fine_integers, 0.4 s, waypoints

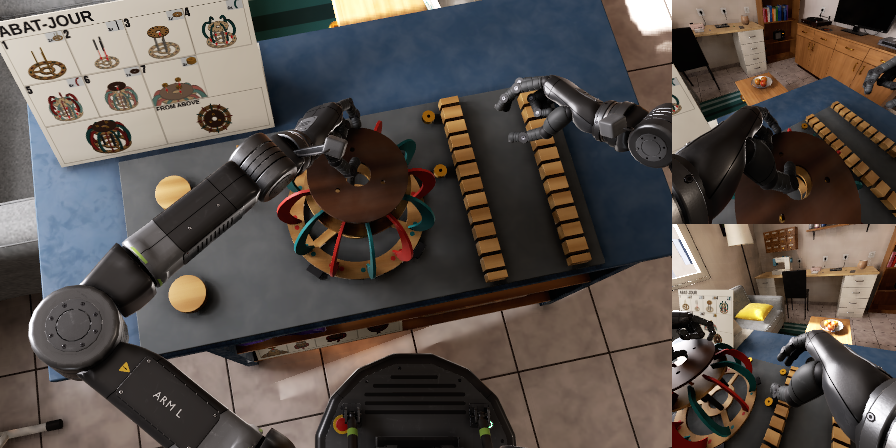R 563 -78 237, -10 69 -71, 96 25 10, 36, tips 14 21 124, 24 72 126, 6 72 125, -10 40 66, -22 39 60. L 530 162 217, -5 -59 -81, -100 6 2, 32, tips 16 -15 110, 15 -80 111, 6 -45 63, -10 -43 56, -22 -42 50. Base. Camera 138 190 1165, 27 1 -96, 0 -100 -1
56308,-7788,23740,-14915,-20033,-7215,3571,1438,2147,12416,2384,7216,12558,638,7219,12495,-996,4000,6594,-2166,3869,5975,53007,16157,21726,17957,-18929,5682,3206,1597,-1512,10987,1512,-7974,11137,638,-4462,6307,-987,-4329,5554,-2173,-4227,5043,0,0,0

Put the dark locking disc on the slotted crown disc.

56307,-7792,23737,-14916,-20040,-7213,3585,1451,2125,12418,2382,7221,12557,636,7224,12491,-999,4002,6584,-2147,3869,5982,53046,16089,21064,18034,-18860,5708,1733,1646,-2038,10865,1566,-7403,11042,640,-4466,6303,-1000,-4355,5537,-2092,-4141,5103,-1,7,4
